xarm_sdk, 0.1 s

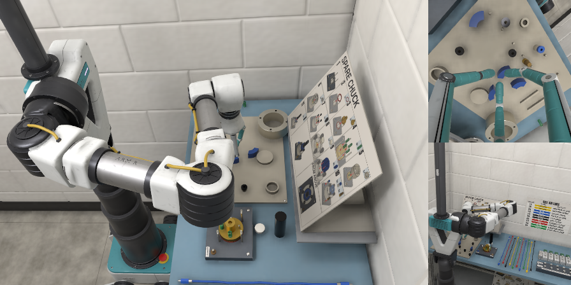R 402 57 95, -5 11 -99, -31 94 12, 20, tips 0 -16 200, 14 9 199, -14 8 200. Base. Camera 482 -727 1073, -10 64 -76, 99 5 -9
arm.set_servo_cartesian([401.8, 56.7, 95.4, 173.3, -0.5, -161.5])
arm.set_gripper_position(96)
arm.move_thumb(0.0, -16.3, 199.6)
arm.move_index(14.2, 8.5, 199.1)
arm.move_middle(-14.0, 7.8, 200.0)
base.move(0.0, 0.0, 0.0)

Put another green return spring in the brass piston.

arm.set_servo_cartesian([408.5, 125.9, 90.5, 173.4, 3.3, -165.0])
arm.move_thumb(0.0, -15.9, 199.6)
arm.move_index(14.2, 8.6, 199.1)
arm.move_middle(-14.0, 7.9, 200.0)
